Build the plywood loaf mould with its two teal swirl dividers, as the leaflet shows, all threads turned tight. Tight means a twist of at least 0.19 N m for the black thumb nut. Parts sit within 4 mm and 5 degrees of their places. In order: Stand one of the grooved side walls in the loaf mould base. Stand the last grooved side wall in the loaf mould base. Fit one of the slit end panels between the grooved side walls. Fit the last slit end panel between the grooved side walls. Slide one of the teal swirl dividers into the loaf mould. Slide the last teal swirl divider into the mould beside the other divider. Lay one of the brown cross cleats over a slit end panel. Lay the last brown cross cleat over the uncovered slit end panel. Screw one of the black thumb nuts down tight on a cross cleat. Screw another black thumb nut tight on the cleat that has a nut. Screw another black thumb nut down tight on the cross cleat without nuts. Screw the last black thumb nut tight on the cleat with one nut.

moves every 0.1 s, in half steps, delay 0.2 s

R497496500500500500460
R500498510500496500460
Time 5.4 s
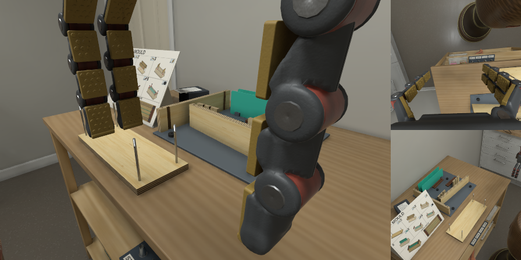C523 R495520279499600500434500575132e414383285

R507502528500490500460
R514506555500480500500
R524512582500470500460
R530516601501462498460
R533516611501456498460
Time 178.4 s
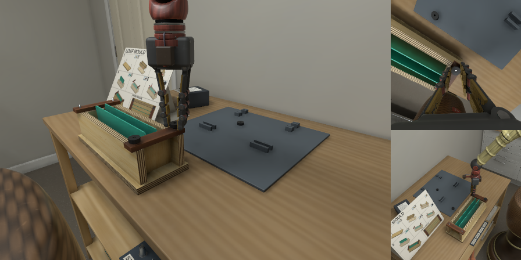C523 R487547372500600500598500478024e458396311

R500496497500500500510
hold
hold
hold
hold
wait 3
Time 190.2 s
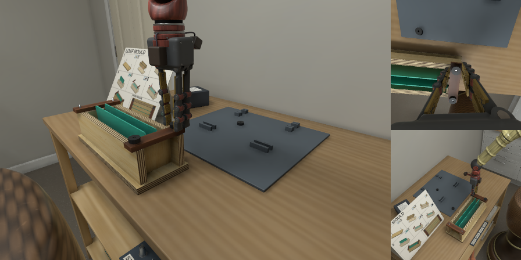C523 R487547372500600500579500438034e458396311

hold
hold
hold
hold
hold
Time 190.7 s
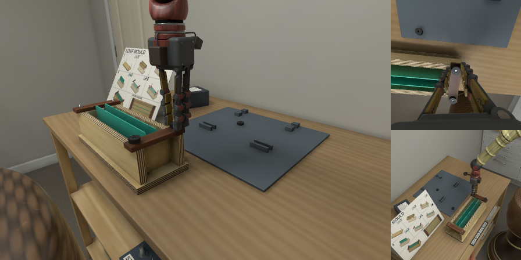C523 R487547372500600500579500438025e458396311

hold
hold
R498498496500528500500
R498498496500576500500
R498498496500610500500
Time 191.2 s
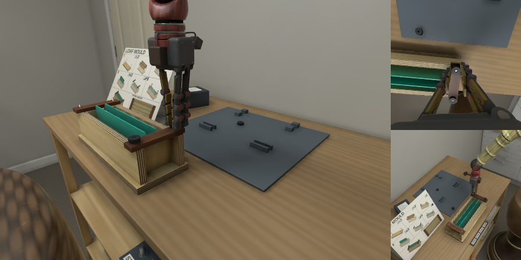C523 R487547372500600500577500437024e458396311

R498498496500622500500
R498498496502624501500
R498498496502624501500
R497498498502624501500
R497498498502624501500
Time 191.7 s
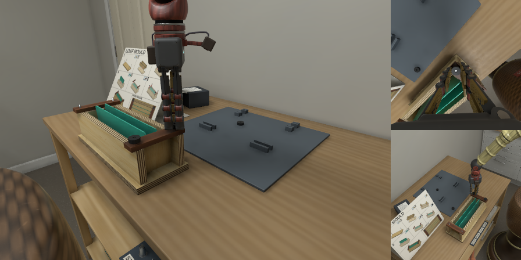C523 R487547372500600500488500401024e458396311

R498498499502624501500
R498498499502624501500
R498498499502624501500
R498498499502624501500
R498498499502624501500
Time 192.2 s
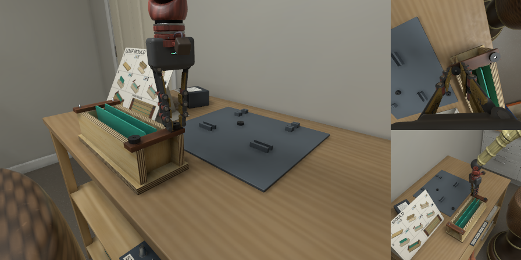C523 R487547372501600500405500468024e457396311

R498498499502624501500
R498498499502624501500
R500498500502624501500
R500498500502624501500
R500498500503624500500
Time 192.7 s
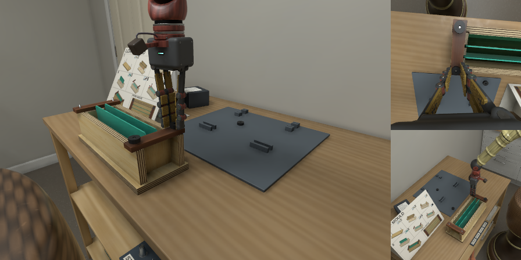C523 R487547372500600499431501572024e458396311

R500498500503624500500
R500498500503624500500
R501498498503624500500
R501498498503624500500
R501498498503622500500
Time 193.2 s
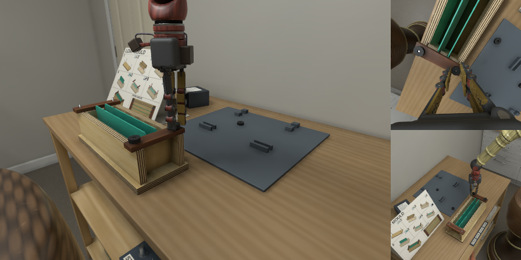C523 R487547372500600499535501594024e458397311

R501498498503622500500
R501498498501624498500
R500498497500624500500
R500498497500596500500
R500498497500548500500
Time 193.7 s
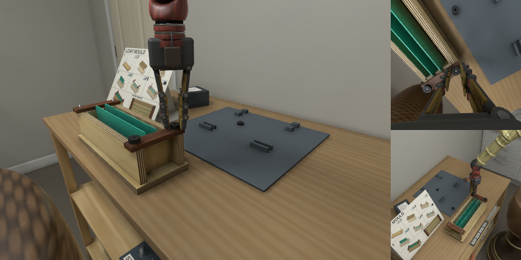C523 R487547372500600500600500509024e458397311

R500496497500514500500
hold
hold
R500496497501500498510
hold
hold
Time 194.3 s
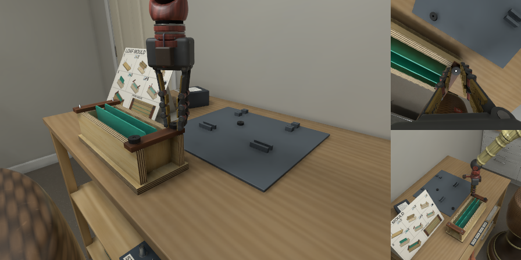C523 R487547372500600500597500476024e458397311

hold
hold
hold
R501498496500472500500
R501498496500426500500
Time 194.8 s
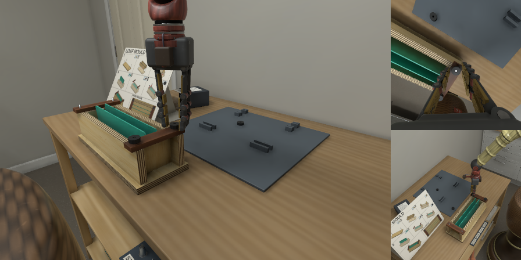C523 R487547372500600500597500476034e458396311

R500498497500390500500
R500496497500378500500
R500496497500376500500
R500496497500376500500
R500496497500378500500
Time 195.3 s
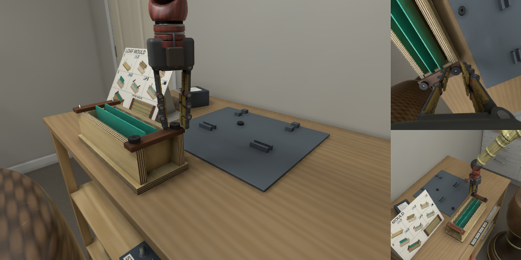C523 R487547372500600500590500543034e458396311

R500496497500378500500
R500498497500376500500
R500498497501376498500
R500496497501376498500
R500496497500376500500
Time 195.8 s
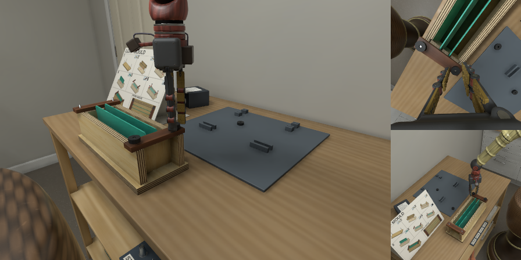C523 R487547372500600500500500600034e458397311

R500496497500404500500
R501498496500452500500
hold
hold
hold
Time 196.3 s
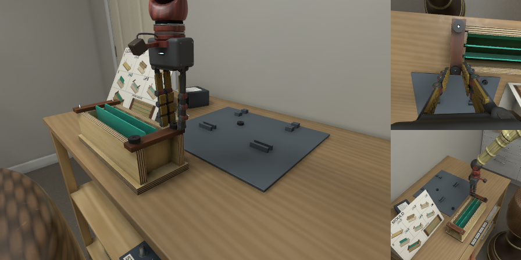C523 R487547372500600500423500563034e458396311

R500496497500500500466
hold
hold
hold
hold
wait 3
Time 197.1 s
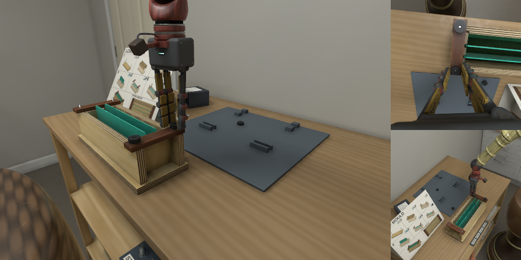C523 R487547372500600500422500563028e458397311

hold
R498496499
R498496499500522500500
R498496499500564500500
R498496499500596500500
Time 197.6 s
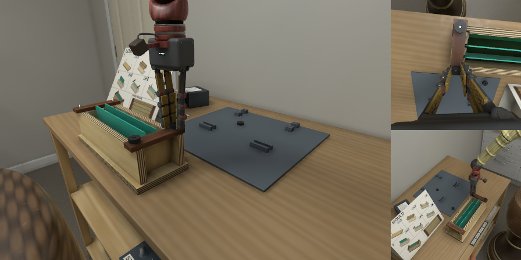C523 R487547372500600500422500563024e458397311

R498496499500606500500
R498496499500606500500
R498496499502606501500
R498496499502608501500
R498496499500608500500
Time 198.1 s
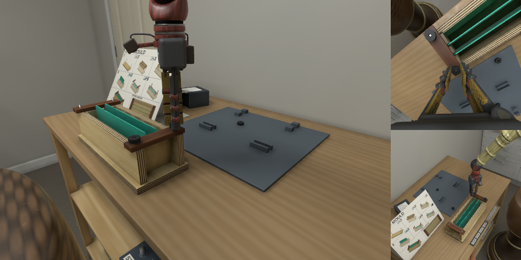C523 R487547372500600500488500599024e458397311

R498496499500606500500
R498496499502606501500
R500496500502608501500
R500496500500608500500
R501496498500586500500
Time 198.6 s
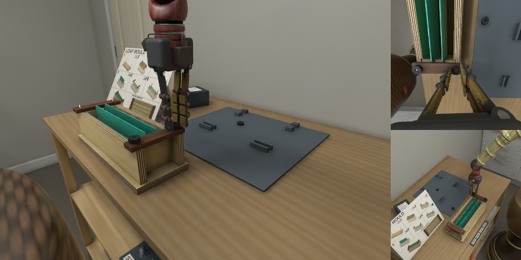C523 R487547372500600500574500567024e458397311

R500496497501544498500
hold
hold
hold
R500496497500500500518
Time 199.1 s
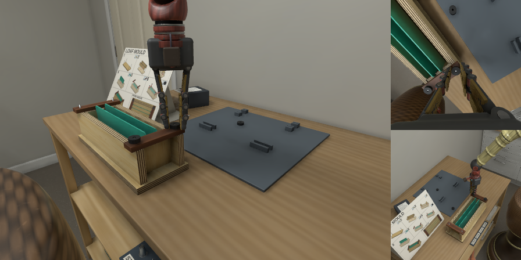C523 R487547372500600500599500515024e458397311

hold
hold
hold
hold
hold
hold
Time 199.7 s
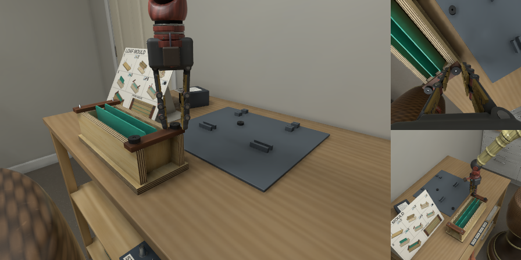C523 R487547372500600500599500515037e458396311

hold
R500486497
R500466497
R504454501502494501500
R510458510502484501500
R521474525500472500500
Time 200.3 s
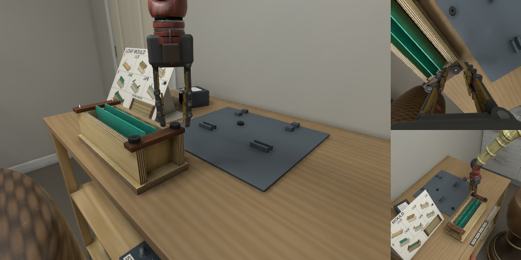C523 R487544372500600500599500515042e457395309

R532490541498456499500
R541504550500444500500
R543510554500438500500
R545512553500438500500
R544514552501438498500
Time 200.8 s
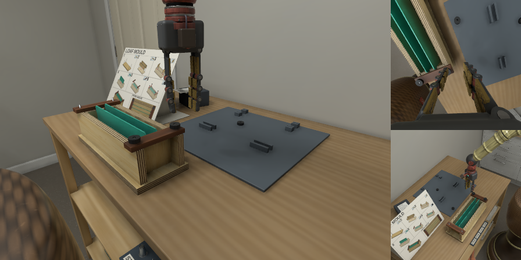C523 R494540380500600500589500545042e460396313

R542518551503438500500
R543520554503438500500
R544520555501438498500
R544520555501438498500
R543518554501438498500
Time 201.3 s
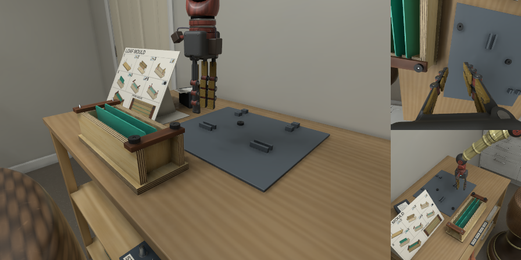C523 R505545395499600500551501586042e468406325

R543518554501438498500
R543518554503438500500
R543520554503438500500
R543518554501438498500
R544520552501438498500
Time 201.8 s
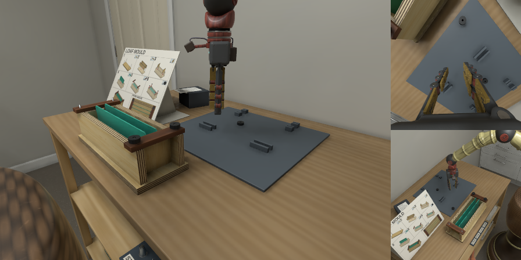C523 R517551410499600499496501600042e476418337

R544518555503438500500
R543520554503438500500
R543518554501438498500
R544518552501438498500
R541518550501442498500
